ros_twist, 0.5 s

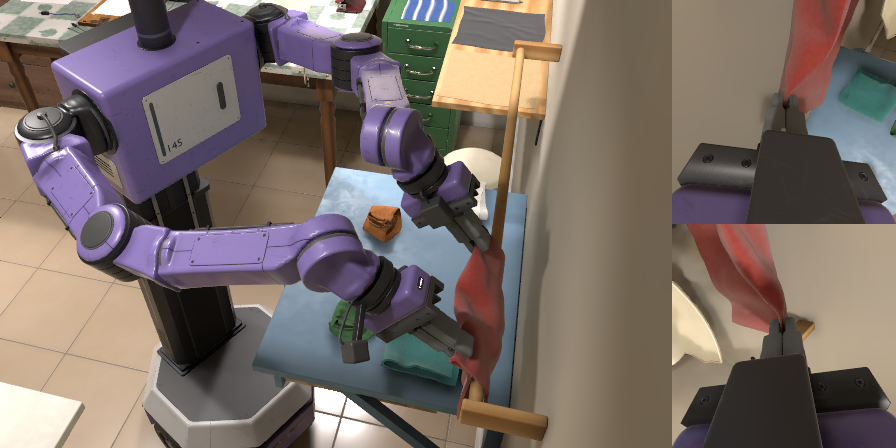R 800 -110 1193, 69 37 -62, 54 29 79, 5. L 715 54 1197, 55 29 -78, -69 -37 -62, 5. Base. Camera 1024 -545 1865, -51 51 -70, 73 68 -3

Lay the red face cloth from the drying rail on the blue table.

right_twist: {linear: {x: -0.024, y: -0.011, z: 0.066}, angular: {x: -0.06, y: 0.15, z: 0.00}}
right_gripper: {position: 0.005}
left_twist: {linear: {x: -0.030, y: -0.015, z: 0.062}, angular: {x: 0.03, y: -0.05, z: 0.00}}
left_gripper: {position: 0.005}
cmd_vel: {linear: {x: 0.000, y: 0.000}, angular: {z: 0.000}}
